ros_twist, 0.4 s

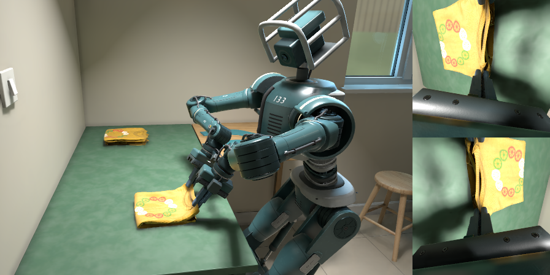R 392 -15 58, 52 15 -84, 81 23 54, 3. L 384 116 57, 54 -9 -84, -83 12 -55, 4. Base. Camera 515 1079 616, -15 -93 -33, -99 15 3

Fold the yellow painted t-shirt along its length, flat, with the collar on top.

right_twist: {linear: {x: -0.014, y: -0.002, z: -0.038}, angular: {x: 0.01, y: -0.02, z: -0.02}}
right_gripper: {position: 0.003}
left_twist: {linear: {x: -0.013, y: -0.002, z: -0.037}, angular: {x: -0.01, y: -0.01, z: 0.02}}
left_gripper: {position: 0.004}
cmd_vel: {linear: {x: 0.000, y: 0.000}, angular: {z: 0.000}}
